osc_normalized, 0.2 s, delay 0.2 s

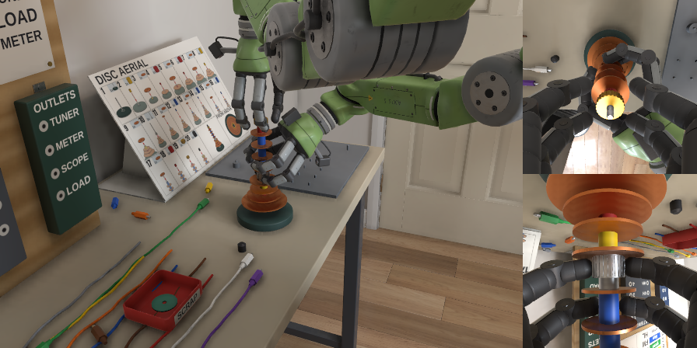R 598 -51 105, 31 80 -52, -93 36 0, 21, tips 18 -19 131, 18 18 131, -18 15 130, -18 -15 130. L 591 -69 208, -1 0 -100, 43 -90 0, 32, tips 19 24 146, 18 -24 146, -18 -24 146, -18 23 146. Base. Camera -74 488 520, 69 -57 -44, -65 -76 -4

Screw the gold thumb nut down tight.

[0.000, 0.000, 0.000, 0.000, 0.000, 0.000, 0.72, 0.000, 0.000, 0.000, 0.000, 0.000, 0.000, 0.000, 0.000, 0.000, 0.000, 0.000, 0.000, -0.026, -0.021, 0.000, 0.001, -0.006, 0.165, 0.49, 0.000, 0.000, 0.000, 0.000, 0.000, 0.000, 0.000, 0.000, 0.000, 0.000, 0.000, 0.000, 0.000, 0.000, 0.000]
